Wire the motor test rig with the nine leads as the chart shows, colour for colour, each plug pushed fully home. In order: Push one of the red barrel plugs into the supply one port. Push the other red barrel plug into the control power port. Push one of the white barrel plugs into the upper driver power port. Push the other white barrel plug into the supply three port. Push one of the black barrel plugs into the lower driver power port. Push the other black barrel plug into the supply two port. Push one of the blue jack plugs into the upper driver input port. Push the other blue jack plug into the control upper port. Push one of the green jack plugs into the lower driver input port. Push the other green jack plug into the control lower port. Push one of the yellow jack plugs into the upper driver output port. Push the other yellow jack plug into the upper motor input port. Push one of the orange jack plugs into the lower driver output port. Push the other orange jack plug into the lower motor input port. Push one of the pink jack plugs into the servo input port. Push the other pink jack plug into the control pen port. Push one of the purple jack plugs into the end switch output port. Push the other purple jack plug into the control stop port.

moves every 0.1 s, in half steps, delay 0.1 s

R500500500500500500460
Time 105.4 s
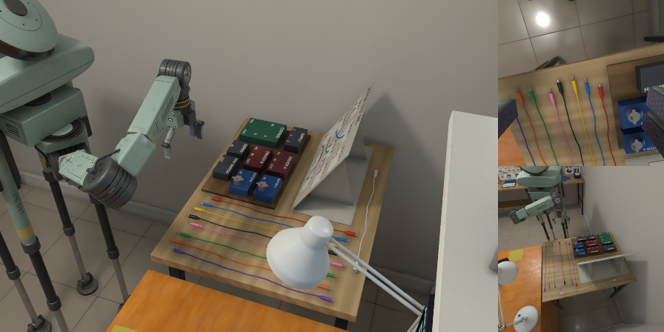C538 R450710541500600500555500584120e419679461

R502502500500508500460
R506508500500522500460
R512514500500540500460
R520520499500556500460
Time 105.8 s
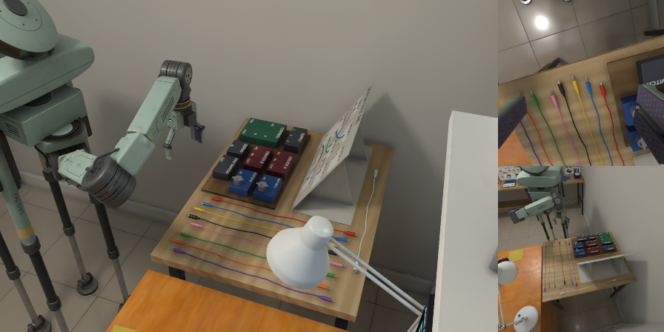C538 R451712541500600500564500577102e419678461

R524524499500566500460
R526528499500576500460
R526528499500578498460e498494502
R526528499500578498460e506504502
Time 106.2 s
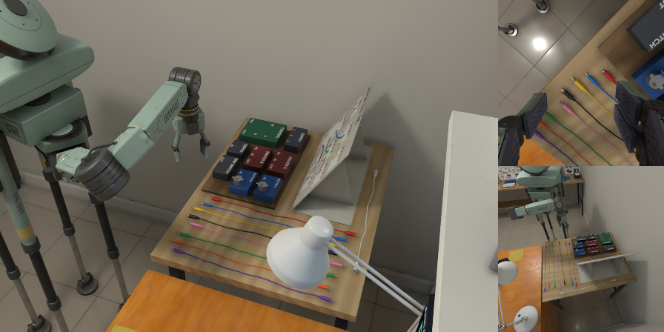C538 R456717541500600499594501534066e416673462

R528528501502578500460e516518501
R526528499500580500500e512514500
R524530499500580498500e510510502
R526530501500580498500e512514502
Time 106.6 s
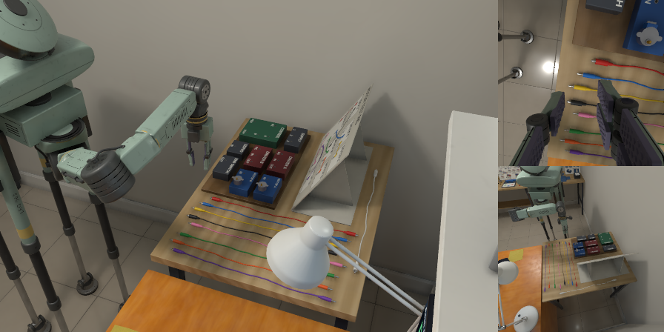C538 R462724541500600500596500473030e418675463

R526530501500578500500e510508504
R526532499500580500500e516522501
R524530499500580498500e514518501
R522532501500580500500
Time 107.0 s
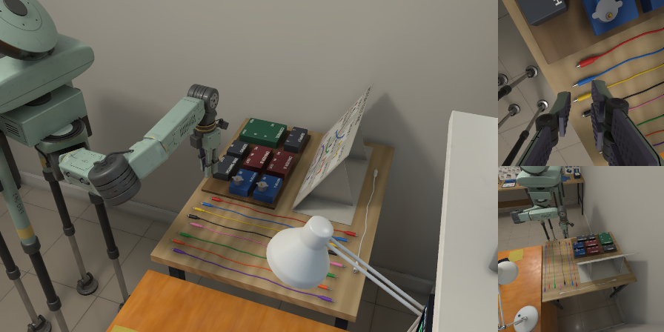C538 R468731541500600500565500424021e422678463

R520532501500580500500e510512504
R520532501500580498500e512522500
R520532499500578498500e508506504
R520530501500576500500
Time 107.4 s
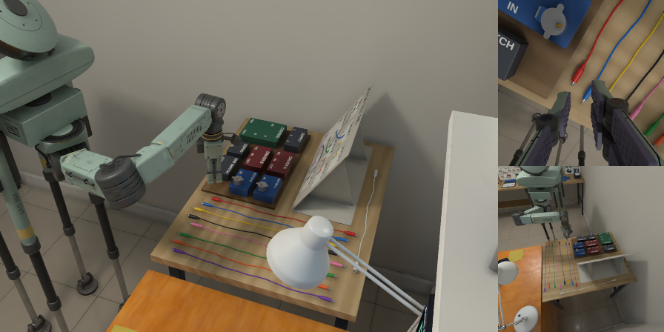C538 R473738541500600500510500400021e424681464

R516540501500564500500
R512552502500546498500
R508556502500526498500
R504552502502510500500
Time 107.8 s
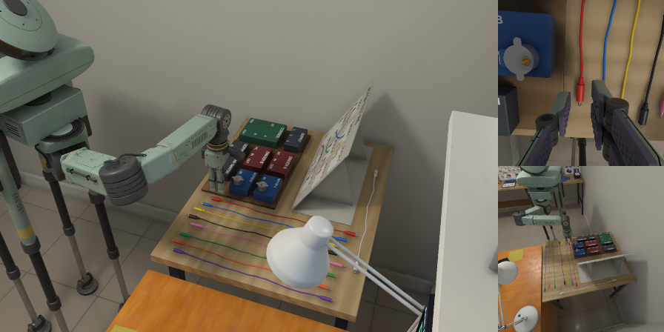C538 R476748541500600500467500406021e426680466

R502538502
hold
R500502500
hold
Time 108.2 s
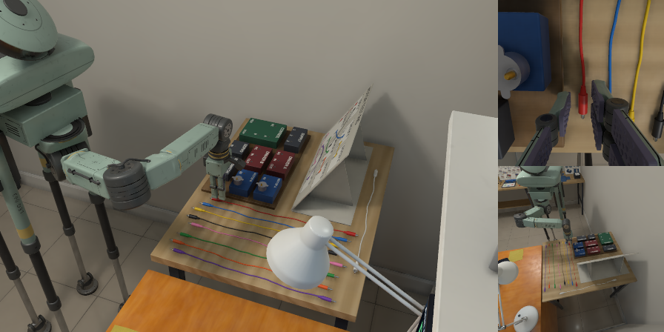C538 R476754542500600501465501406021e427684466

R500500500500500500495
R498508498
R496524496
R496532494
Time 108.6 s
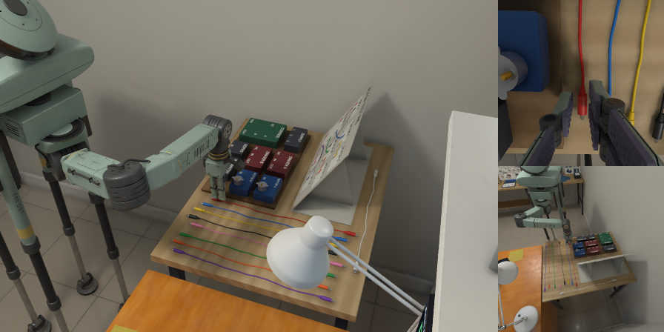C538 R476755541500600501465501406016e427684466

R498532496
R498520500
R498508500498500500500
hold
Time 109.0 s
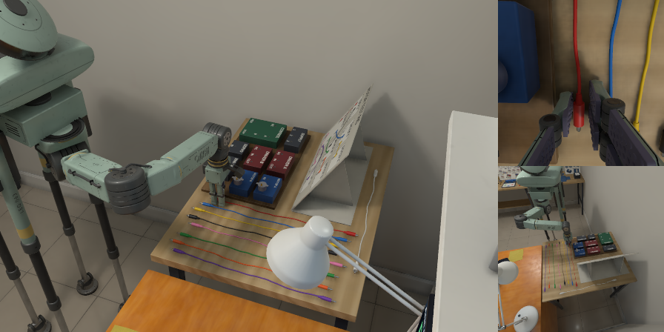C538 R476761541500600500465500406016e427687465

R500502500500500500484
hold
hold
hold
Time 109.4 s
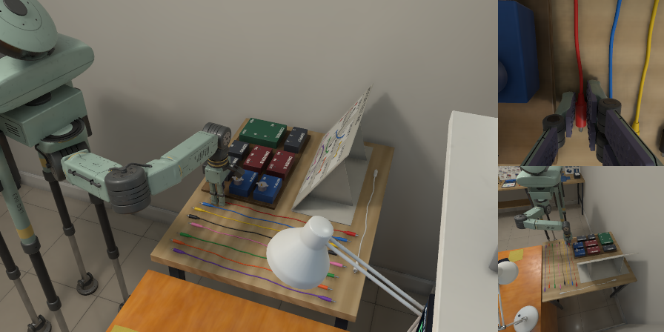C538 R476761541500600500465500406011e428686465

hold
hold
R500488500
R502470498
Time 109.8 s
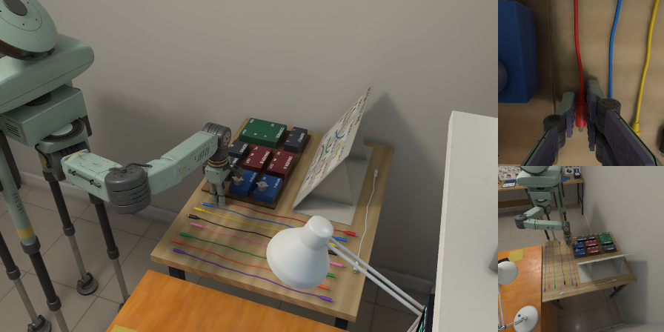C538 R475761541500600500465500406010e428687465

R516442491500498496500
R533420485500496490500
R561408474499494480500e482472497
R585406465499490472500e488502488
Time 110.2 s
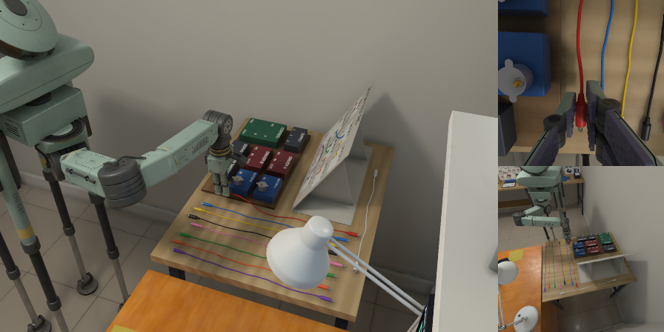C538 R481747538506600500467502406010e425681465

R602408454499486464500e489510486
R610408446496486458500e484496489
R612402444494484456500
R608404448494484456500
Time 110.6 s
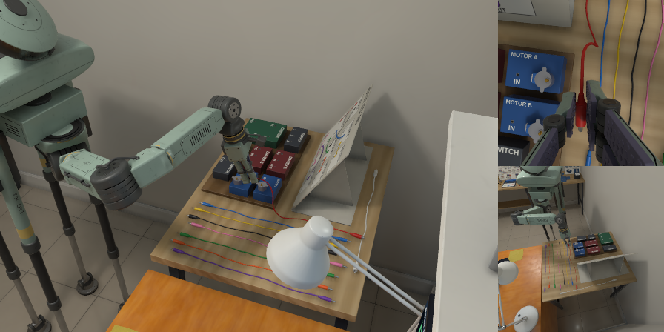C538 R503726528532595501478508403010e422681463

R608404450492486454500
R608400452490486454500
R608400450490488454500
R612398448490488454500
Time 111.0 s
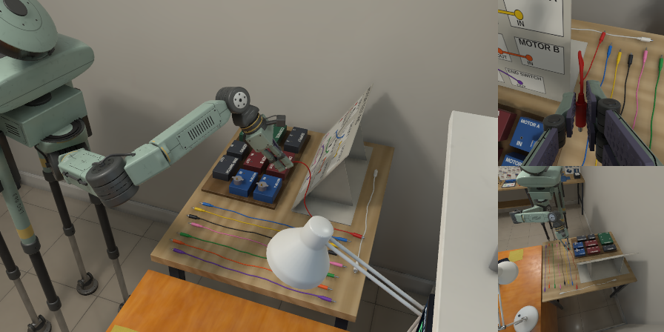C538 R527704517560580501492507401010e421678463

R606398454491490460500
R599396460491492466500
R583398467493496474500
R567402474495498482500
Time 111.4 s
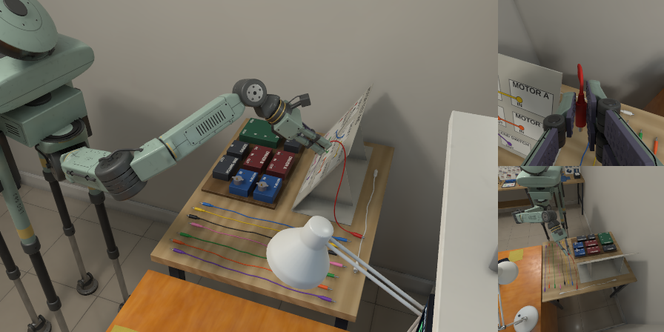C538 R549682507579562501500502400010e425677467

R549402480e540484555
R535404485e542482562
R520414491e528472559
R504416498e520468553
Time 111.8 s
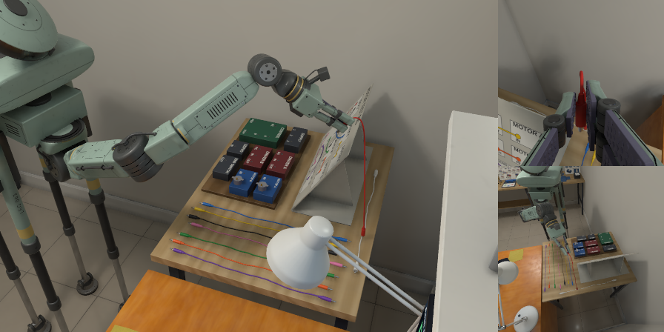C538 R559661503582558502502500400010e433673479

R486424505500498498500e509476538
R472440511e503486518
R461454515498498500500e494494498
R453464522500496500500e487496484
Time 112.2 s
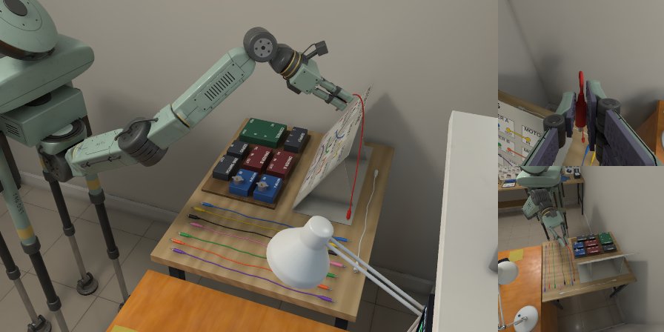C538 R555646504582557502503500400010e436668487

R443480528500494500500e485510471
R435492534500494500500e485518463
R425498541500494502500e478516459
R420500547500492502500
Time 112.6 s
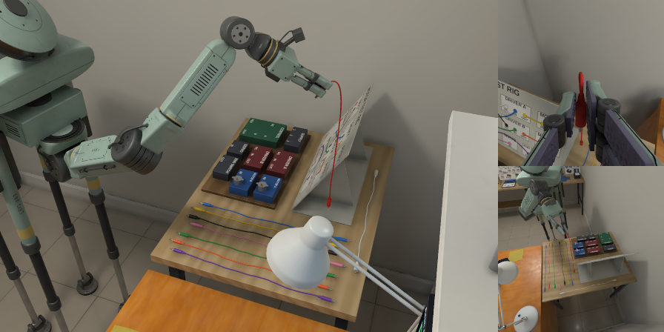C538 R541642511582556505506500400010e433669481

R410502557500490502500
R404504564502490502500
R399502570502490502500
R397502574500488504500e483496485
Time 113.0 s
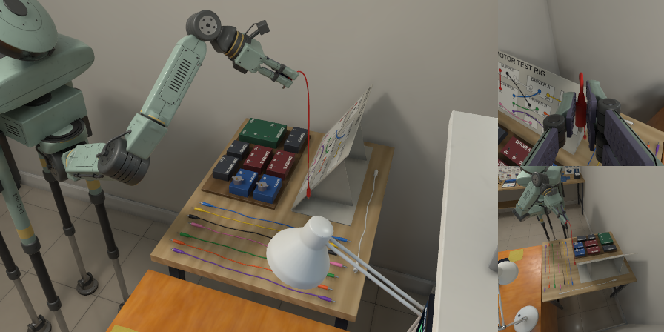C538 R521642523582556510513500401010e426671472

R393502578500488504500e488494492
R393504580500490502500e488490496
R393502582500490502500e492484504
R401502580500488502500
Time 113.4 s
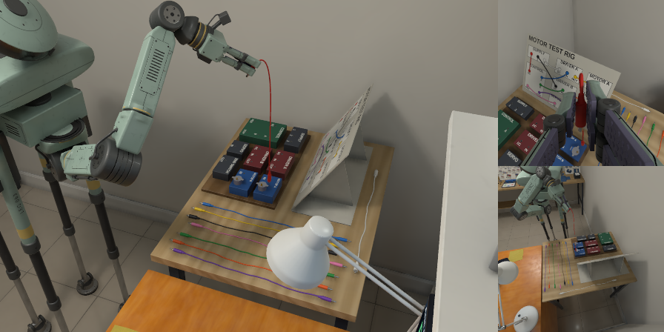C538 R497642540581556516520500402010e422670469

R411502575500490504500
R420502567500492504500
R430504561500492502500e503480520
R440508556500492502500e507486520
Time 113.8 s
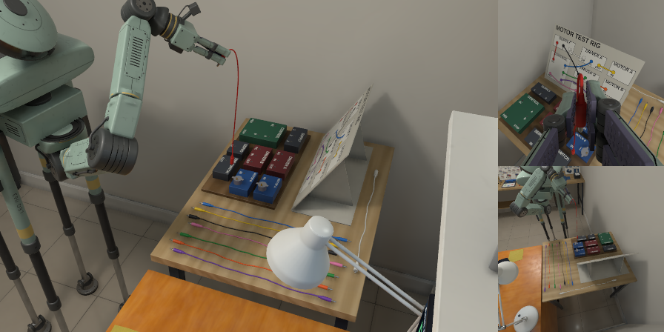C538 R478642555579557521526500404010e421664472

R450512548500494502500e505486516
R453514540500494500500e502488512
R461518529
R473520521500496502500
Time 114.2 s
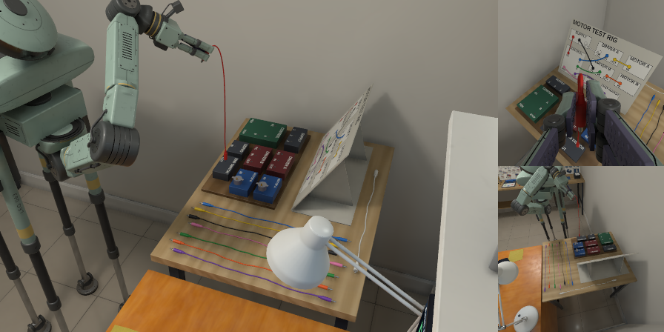C538 R467644565579557525531499405010e422661475

R483516515
R490510508
hold
R498502502
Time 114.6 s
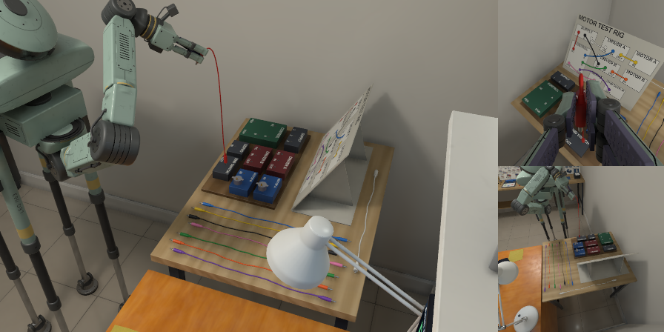C538 R464647568578557526532500405010e422661476

R500500500
hold
hold
hold
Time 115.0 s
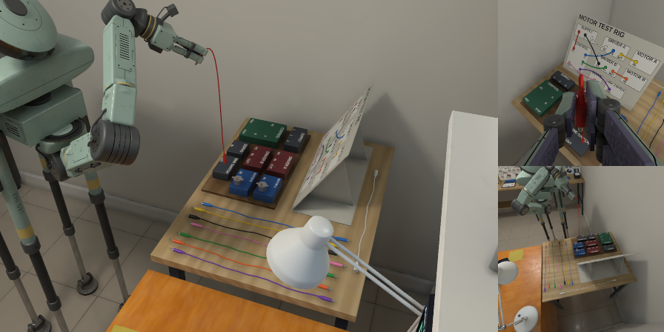C538 R464647568578557526532500405010e422661476

hold
hold
hold
hold
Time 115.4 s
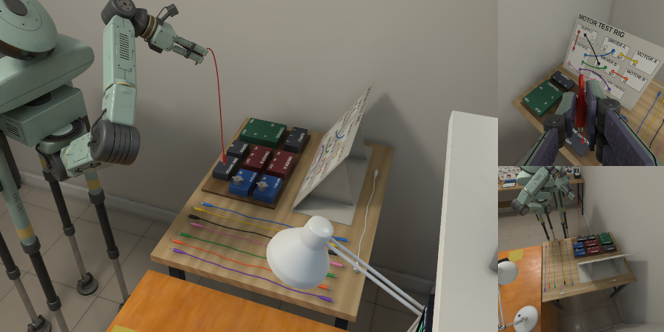C538 R464647568578557526532500405010e422661476

hold
hold
R490520510
R483538525500504500500
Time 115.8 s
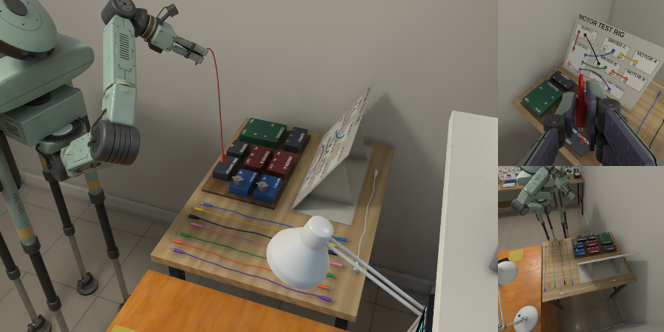C538 R464648568578557526532500405010e422661476

R494544542500506502500e511488524
R508542554500506502500e532492545
R514544558500508502500e544498556
R514546558500508502500e550506562
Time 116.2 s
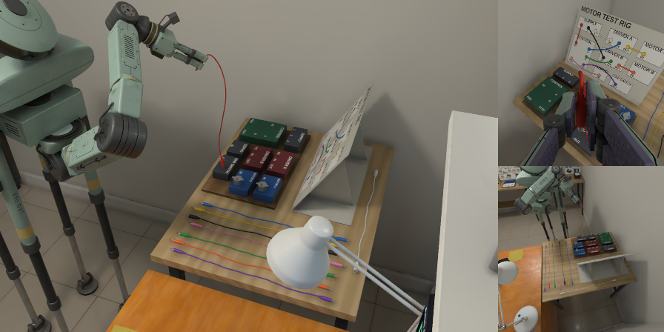C538 R463657578578558522527500404010e425659481

R516554563498510502500e549506568
R521564571500510502500e551512578
R525572575500512502500e551516584
R527578577500512502500e537508585
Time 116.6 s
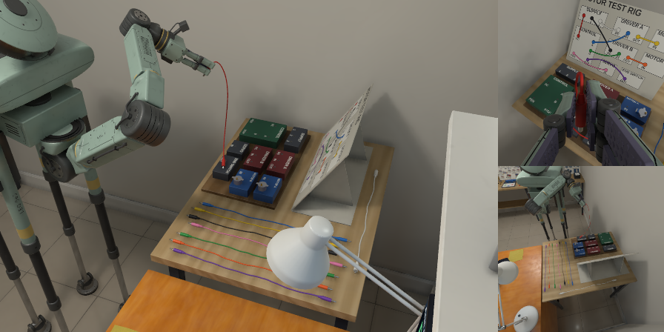C538 R467670593578560516520500402010e436661497

R527580579500514502500e541524593
R525584583500514502500e544536600
R527586579500514502500e534532595
R531582573500514500500
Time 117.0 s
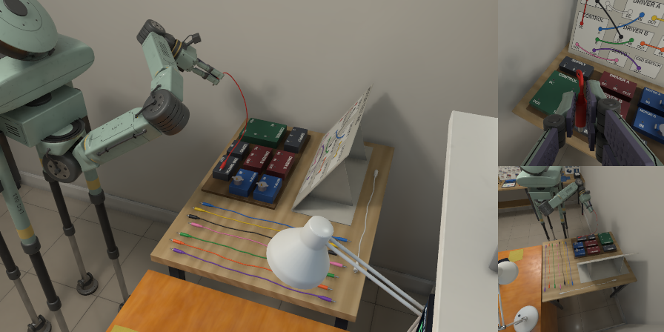C538 R473688610579562506508499400010e445665517

R535578569500512500500
R542576566500510500500
R556576564500510500500
R568576560500510500500
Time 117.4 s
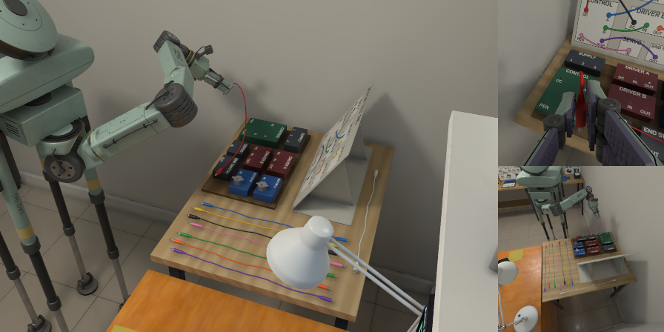C538 R482706625579562498498498400010e449671536

R586570547500508500500
R601562534500508500500
R613556524502506500500
R615552516502502498500
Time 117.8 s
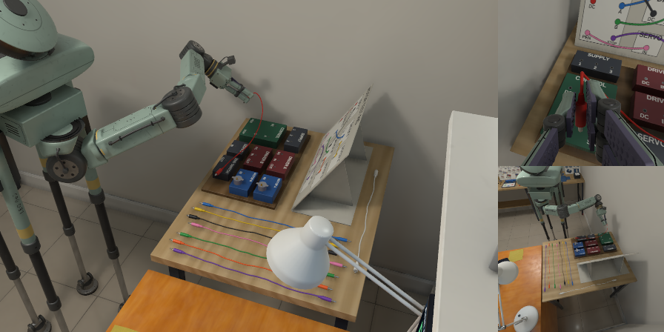C538 R501720635578562491491497400010e451681549

R604548508502500498500
R590550505
R570554499500500498500
R550556494e504528510
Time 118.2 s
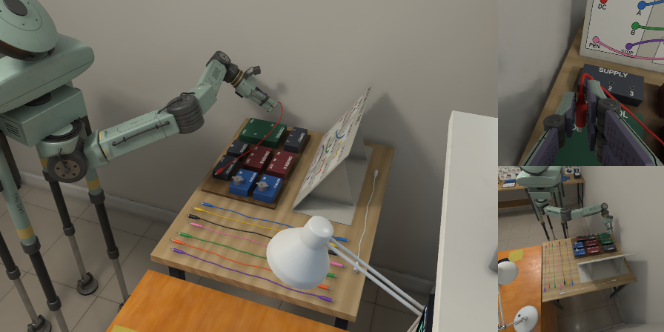C538 R523732637578562490489498401010e452690555

R534552495502500500500e504524506
R524548497e504524506
R514530497
hold
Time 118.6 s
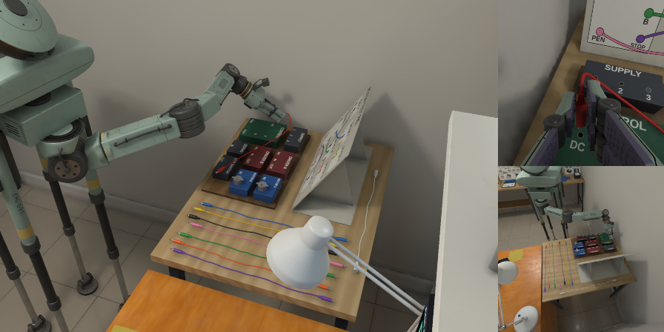C538 R529743637578561490489498401010e453696557

hold
hold
R502500500
hold
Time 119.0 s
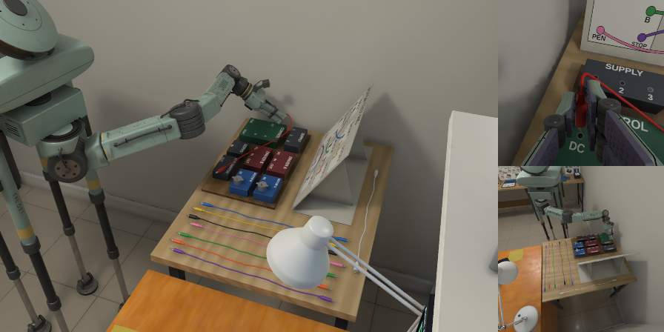C538 R529743637578561490489498401010e453697557

R508490498
R520474495500502500500
R536468487500504500500
R551480474500508500500
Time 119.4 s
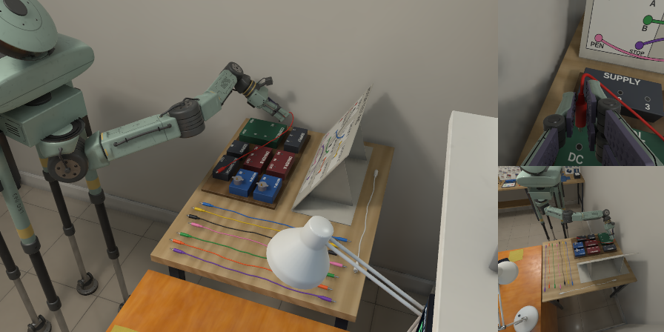C538 R533739636578562489488498401010e453696558

R559496468500510500500
R561510470500510498500
R551522478500506498500
R538530489500502498500
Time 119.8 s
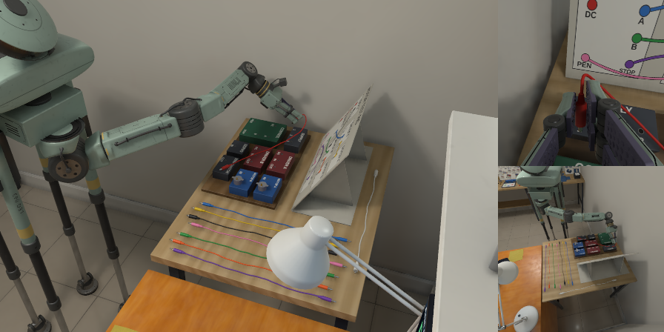C538 R545739629577562484481498402010e452698561

R524526495
R510512500
R500504500500500500500
hold
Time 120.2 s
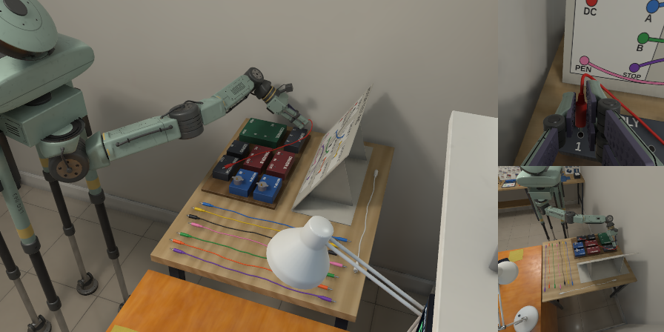C538 R549744628577561483481498402010e451702564

R500500500
R500502500
R498508502
R498510500
R500510500
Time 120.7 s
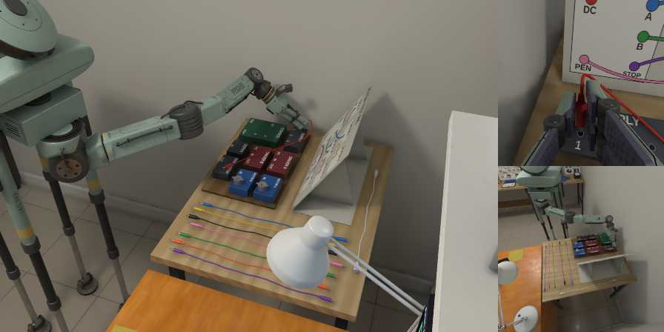C538 R549744628577561483480498402010e451702564

R500506498
R498504500
hold
R494502500
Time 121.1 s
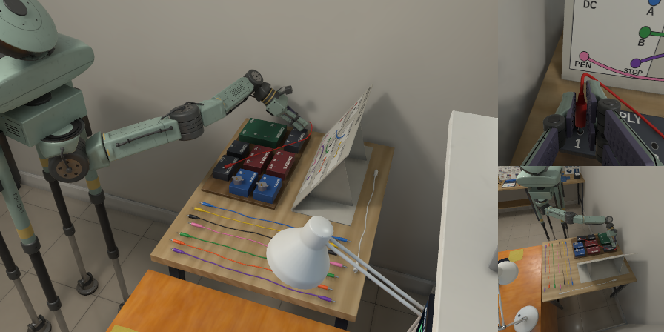C538 R549746628577561483480498402010e451703563

R490500500
R486498503
hold
R494502502
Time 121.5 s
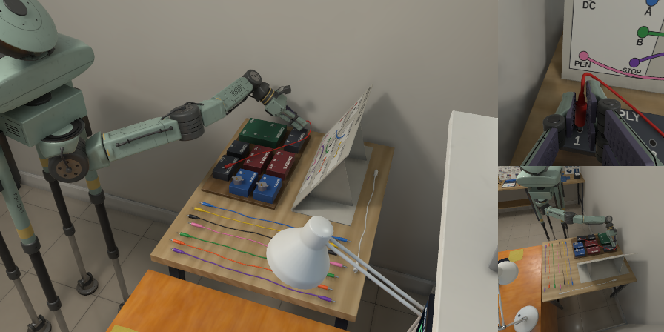C538 R548745628578561483480498402011e452702562

hold
hold
hold
hold
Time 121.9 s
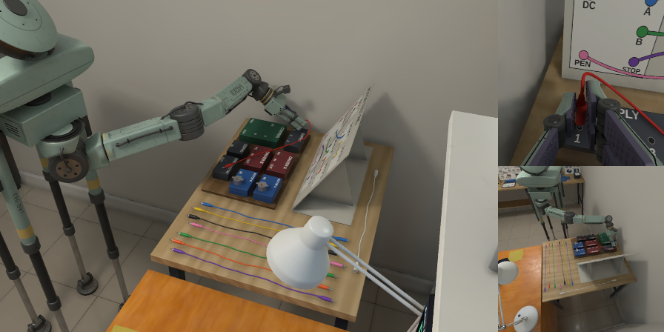C538 R548745628578561483480498402010e452702562

hold
R490502502
R486502503
R484504503
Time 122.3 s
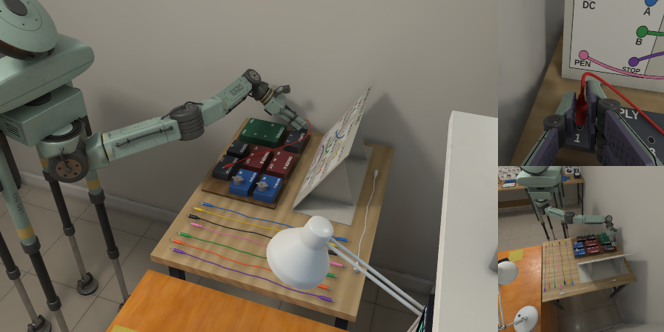C538 R547745628578561483480498402011e452702562

R484506503
R488508502
hold
R496512500
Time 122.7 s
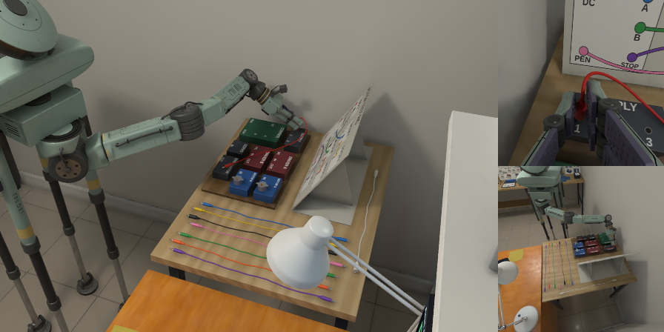C538 R545745629578560483480498402011e452701561

R498514500
R500518500
R500520500
R500520500
